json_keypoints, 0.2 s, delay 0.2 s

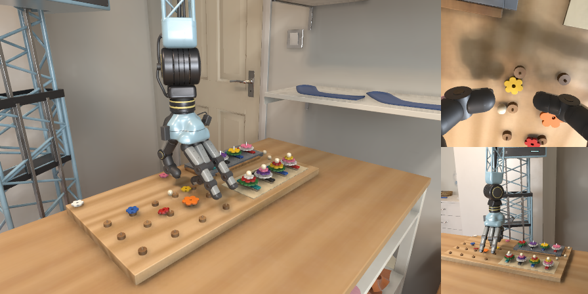R 606 -137 54, 0 0 -100, 93 -36 0, 41, tips 0 -34 158, 30 124 157, 0 31 160, -30 124 157. Camera 895 -757 373, -28 90 -32, 95 30 -1
{"arm": {"points": [606.7, -136.6, 174.0, 577.7, -125.8, 54.1, 634.8, -147.6, 53.9], "thumb": [0.0, -33.6, 157.5], "index": [30.3, 124.5, 157.1], "middle": [0.0, 30.9, 159.9], "ring": [-30.3, 124.0, 157.1]}}

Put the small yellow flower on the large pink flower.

{"arm": {"points": [606.9, -136.5, 157.0, 579.9, -126.7, 37.1, 633.0, -146.5, 37.0], "thumb": [0.0, -31.2, 157.5], "index": [30.3, 124.4, 156.2], "middle": [0.0, 28.3, 159.4], "ring": [-30.3, 125.0, 157.1]}}
